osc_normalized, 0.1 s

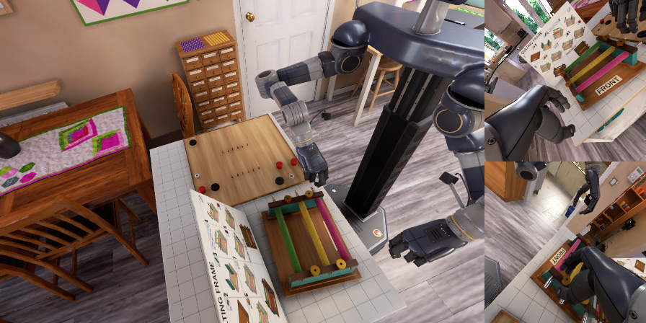R 407 38 1027, -2 1 -100, 8 100 1, 31, tips 15 24 124, 23 70 126, 6 70 125, -10 41 66, -21 39 60. L 383 357 1053, 0 0 -100, -94 34 0, 32, tips 15 -23 124, 23 -70 125, 6 -70 125, -10 -40 66, -22 -39 60. Base. Camera 806 380 1715, -25 -60 -76, -87 49 -10

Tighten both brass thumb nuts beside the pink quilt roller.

[0.000, 0.012, 0.000, 0.000, 0.000, 0.000, 0.34, 0.000, 0.000, 0.000, 0.000, 0.000, 0.000, 0.000, 0.000, 0.000, 0.000, 0.000, 0.000, 0.000, 0.000, 0.000, 0.002, 0.015, -0.006, 0.004, 0.000, -0.002, 0.33, 0.000, 0.000, 0.000, 0.000, 0.000, 0.000, 0.000, 0.000, 0.000, 0.000, 0.000, 0.000, 0.000, 0.000, 0.000, 0.002, 0.007, 0.000]
